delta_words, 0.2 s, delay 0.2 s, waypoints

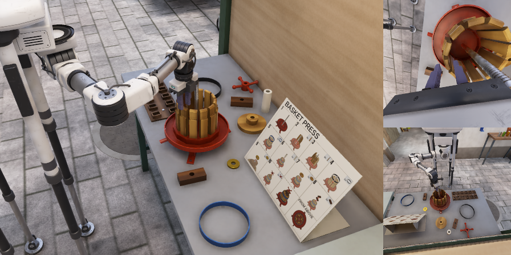R -35 831 1135, 0 100 1, 65 0 76, 30. Base. Camera 1798, -1 64 77, 100 1 0

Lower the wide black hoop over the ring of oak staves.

R left 2 up 28 away 13 ccw 1 B500500500
